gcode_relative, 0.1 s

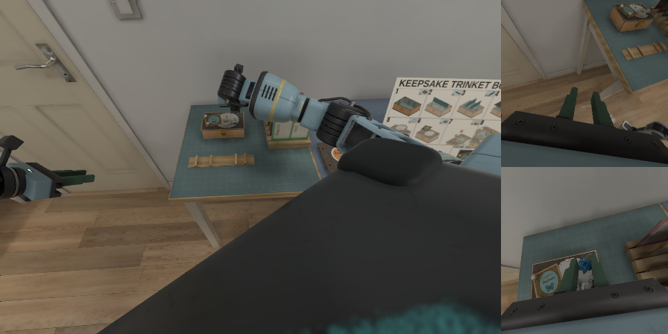R 711 -350 116, 58 -37 -73, -52 -85 1, 23. L 660 184 118, 34 -60 -73, -87 -49 0, 27. Base. Head -34 53. Camera 160 -42 535, 50 -34 -80, -56 -83 0

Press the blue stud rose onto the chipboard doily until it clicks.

T1 G91 G1 X1.2 Y3.2 Z-5.9 A0.0 B0.0 C0.0 S0.1
